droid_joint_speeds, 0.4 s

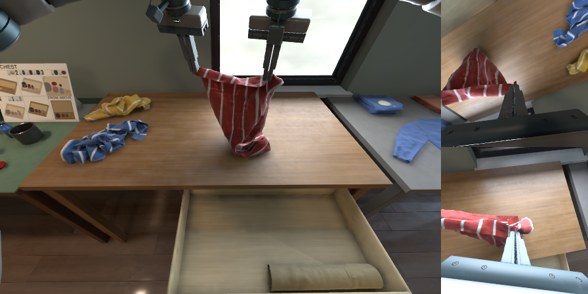R joints 121 29 -95 95 -81 94 -98, 652 -145 1123, 31 -8 -95, -29 -96 -1, 2. L joints 118 23 -97 80 102 -83 40, 724 91 1122, 32 -9 -94, 30 95 1, 3. Torso joints 603. Base. Head 0 45. Camera 138 0 1330, 70 0 -71, 0 -100 0

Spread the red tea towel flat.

[0.01, -0.09, 0.07, -0.29, -0.33, -0.23, -0.60, 1.00, 0.17, 0.09, -0.04, 0.13, -0.30, 0.08, 0.50, 0.97, 0.000, 0.000, 0.000, 0.000, 0.00, 0.00]
